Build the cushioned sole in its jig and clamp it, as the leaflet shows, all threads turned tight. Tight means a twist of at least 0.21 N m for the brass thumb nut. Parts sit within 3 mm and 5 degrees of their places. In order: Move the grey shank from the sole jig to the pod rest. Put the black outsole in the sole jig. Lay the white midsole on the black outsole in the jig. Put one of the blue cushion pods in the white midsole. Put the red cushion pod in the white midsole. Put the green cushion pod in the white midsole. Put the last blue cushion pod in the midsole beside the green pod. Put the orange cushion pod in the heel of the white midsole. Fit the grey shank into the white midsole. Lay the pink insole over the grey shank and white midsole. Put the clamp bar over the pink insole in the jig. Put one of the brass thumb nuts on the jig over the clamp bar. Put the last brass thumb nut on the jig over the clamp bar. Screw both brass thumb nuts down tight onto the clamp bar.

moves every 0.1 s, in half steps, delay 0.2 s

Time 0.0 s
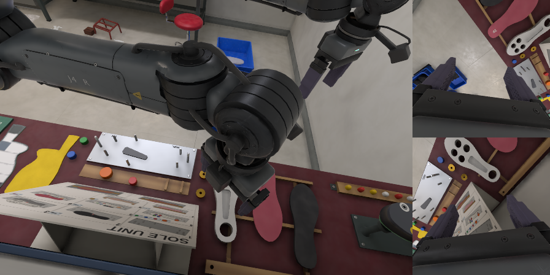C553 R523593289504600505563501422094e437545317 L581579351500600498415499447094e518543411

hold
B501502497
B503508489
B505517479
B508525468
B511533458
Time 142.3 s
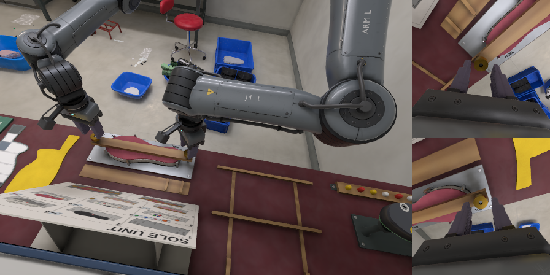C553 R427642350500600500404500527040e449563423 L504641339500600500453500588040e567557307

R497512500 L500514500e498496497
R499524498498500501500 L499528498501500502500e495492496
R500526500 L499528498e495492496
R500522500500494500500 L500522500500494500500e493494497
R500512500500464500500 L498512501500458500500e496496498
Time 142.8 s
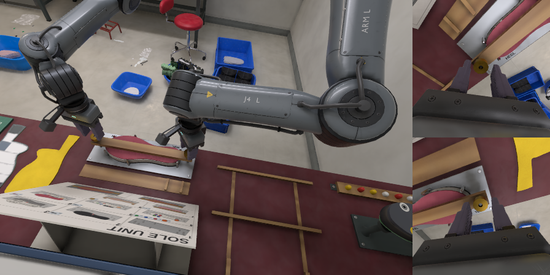C553 R427645350500600500404500527040e450564423 L504645339500600500453500588040e567555306

R499502498500432500500 L500504500500418500500e504504502
R500500500500418500500 L502500499500400500500e502498499
R502500499500420500500 L500500500500398500500
R500500500500450500500 L499500498500398500500e500502500
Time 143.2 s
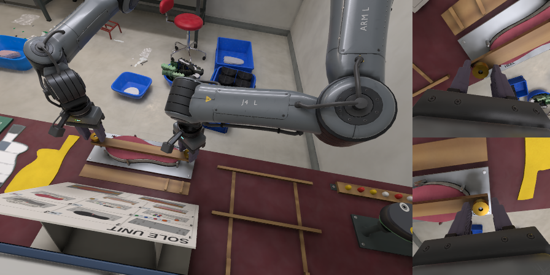C553 R427647350500600500400500492040e448561421 L504647339500600500421500561040e566555306

L501502502500398500500e495494496
L500498500500398500500
L500498500500398500500e500498500
R500502500500500500500 L500500500500398500500e496496498
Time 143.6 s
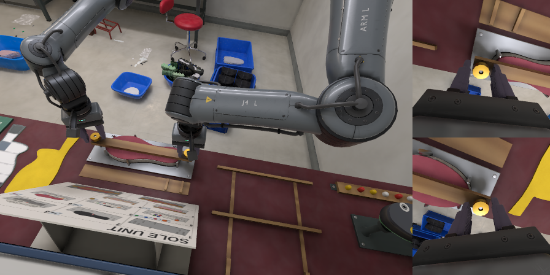C553 R427647350500600500407500463040e448560421 L504647339499600500402499478040e566555306

L500500500500398500500
R500500500 L500500500500398500500e497498500
L500500500500398500500
L499500498500398500500e498502501
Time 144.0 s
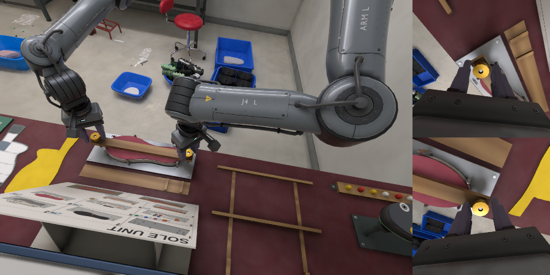C553 R427647350500600500407500463040e448560421 L505647339500600499446499416040e566555306

L501502502500400500500e495494496
L500500500500398500500
L500498500500398500500e499498498
L501500502500398500500e496496498
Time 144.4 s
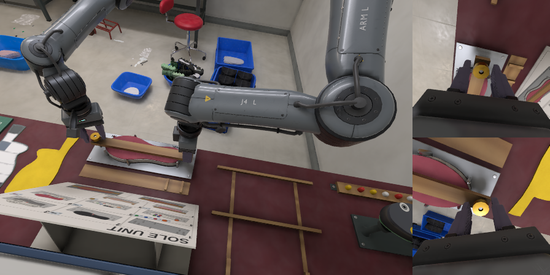C553 R427647350500600500407500463040e448560421 L504647339500600499510499401040e565555306

L500500500500406500500
L500500500500442500500
L500500500500480500500
hold
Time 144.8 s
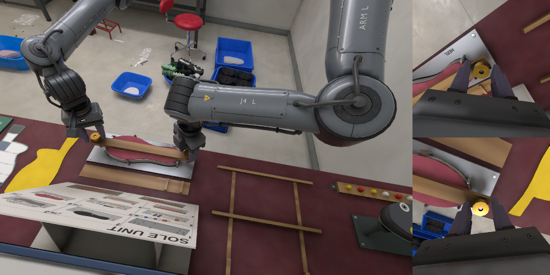C553 R427647350500600500407500463040e448560421 L504647339501600499573499431040e566555307

hold
R500500500500500500460 L500500500500500500460
hold
hold
hold
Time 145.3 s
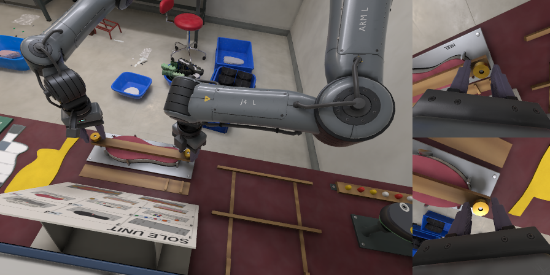C553 R427647350500600500407500463040e448560421 L504647339500600499576499434040e566555307

hold
hold
hold
hold
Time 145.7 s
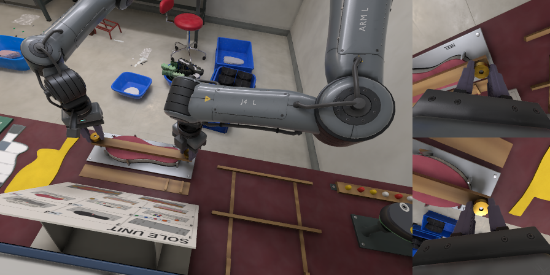C553 R427647350500600500407500463028e448560421 L504647339500600499575499434028e566555307

R499500498500524500500 L500500500500524500500
R499500498500564500500 L500500500500566500500
R499500498500592500500 L500500500500594500500e491482491
R499500498498604501500e514530517 L498500501500602500500
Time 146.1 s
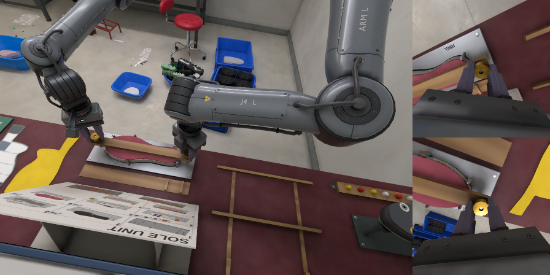C553 R427647350500600500403500476027e448561421 L504647339500600499565499424027e565555306

R499500498498604501500 L498500501500602500500
R499500498500604500500 L498500501500602500500
R499500498498604501500 L498500501500602500500
R499500498498604501500e527536517 L498500501500604500500e487480492
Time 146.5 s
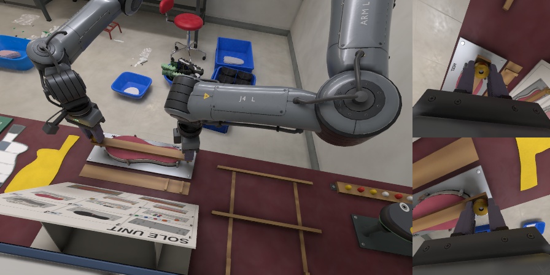C553 R428647350500600500419500558027e452566424 L504647339500600499485499401027e563551304

R497500500498602501500 L498500501500604500500
R497500500500602500500 L498500501500602500500
R497500500500604500500 L498500501500602500500
R497500500498604501500 L498500501500604500500
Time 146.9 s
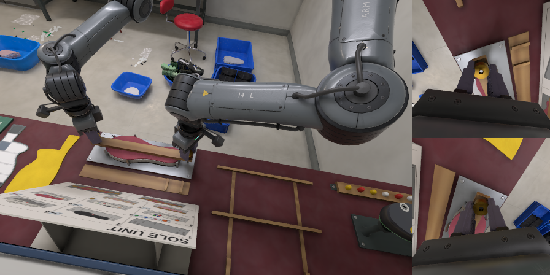C553 R428647350500600500475500597027e458573427 L504647339499600499425499434027e561547303

R497500500498602501500 L498500501500604500500e484480494
R497500500500602500500 L498500501500602500500
R497500500500602500500 L498500501500602500500
R498500501498602501500 L498500501500604500500
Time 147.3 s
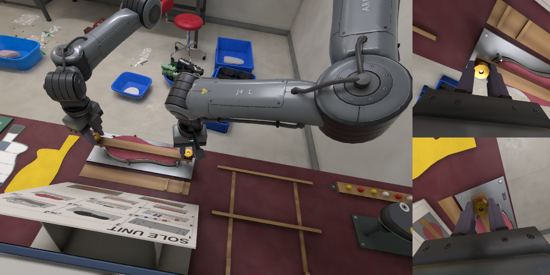C553 R428647350500600500551500586027e464578429 L504647339499600500400499506027e558543302

R498500501498602501500 L498500501500604500500e480478497
R498500501500602500500 L498500501500602500500
R498500501500602500500 L498500501500602500500
R498500501500602500500 L498500501500604500500
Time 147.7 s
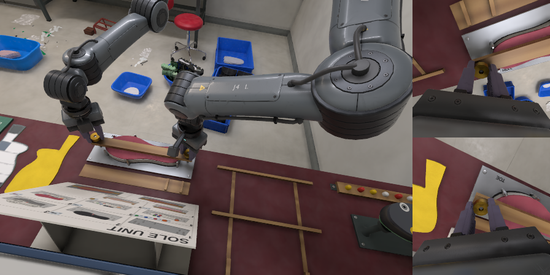C553 R427647350500600500597500525027e468580429 L504647339500600500434499575027e555539301

R498500501500602500500 L498500501500604500500e482478498
R498500501500602500500 L498500501500602500500
R498500501500602500500 L498500501500602500500
R500500500498602501500 L498500501500602500500e476474500
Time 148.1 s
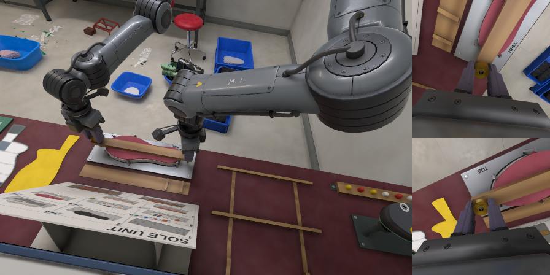C553 R427647350500600501586500449027e471580427 L504648339500600501506499600027e551534301

R500500500498602501500 L498500501500604500500
R500500500500600500500 L498500501500604500500e493492500
R500500500500602500500e504494492 L498500501500602500500
R500500500500602500500e499504506 L498500501500602500500
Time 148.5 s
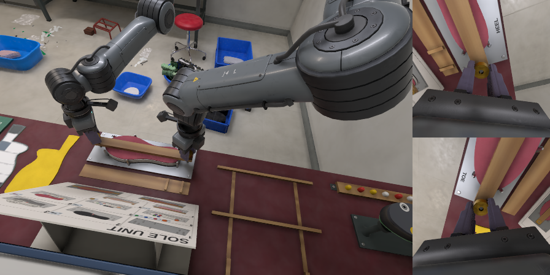C553 R427648350500600500525500403027e473578423 L504648339501600500575499566027e547530301

R500500500500578500500 L498500501500580500500
R500500500500538500500 L498500501500538500500
hold
hold
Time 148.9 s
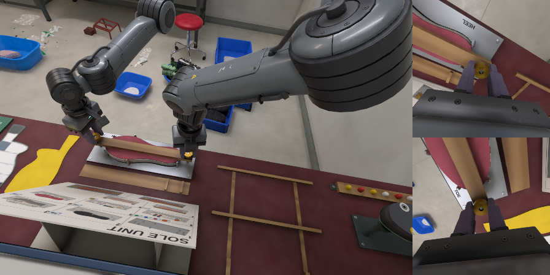C553 R427648350500600500462500408027e474578423 L505648339501600500600499508027e544528301

R500500500500498500512 L498500501500500500512
hold
hold
hold
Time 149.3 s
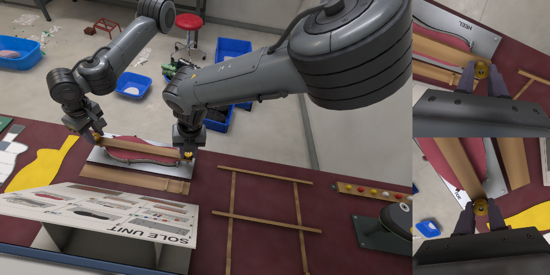C553 R427648350500600500461500408027e474578423 L504648339501600500600499506034e544528301

hold
hold
R500500500500494500500 L502500499500492500500
R500500500500458500500 L500500500500456500500
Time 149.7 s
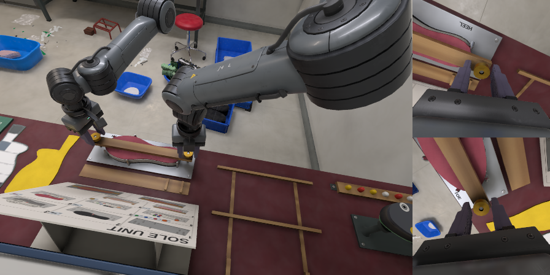C553 R427648350500600500461500408039e474578423 L504648339501600500600499507039e544528301

R500500500500418500500 L500500500500418500500
R500500503500400500500 L501502502500400500500
R500500500500398500500 L500500500500398500500
R500500500500398500500 L502500499500398500500
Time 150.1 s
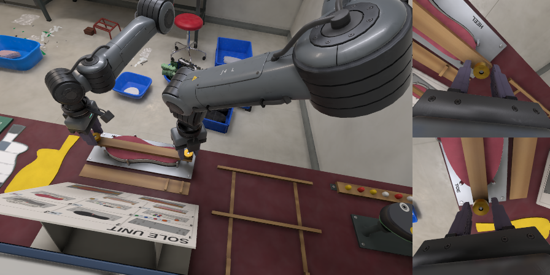C553 R427647350500600500521500402039e472579426 L504648339501600500577499563039e548532301

R499500498499398498500 L500500500500396500500
R500500500500398500500 L500500500498396501500
R498500501500398500500 L499500498498398501500e516516501
R500500500500398500500 L500500500500398500500
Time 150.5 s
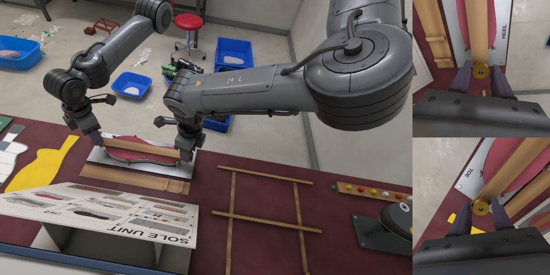C553 R427648350500600500579500438039e470580429 L504648339500600500519500598039e553537301

R500500500500398500500 L499500498500398500500
R500500500502398499500 L500502500500398500500
R500500500502400499500e470482492 L500500500500398500500
R499500498500400500500 L500500500500398500500
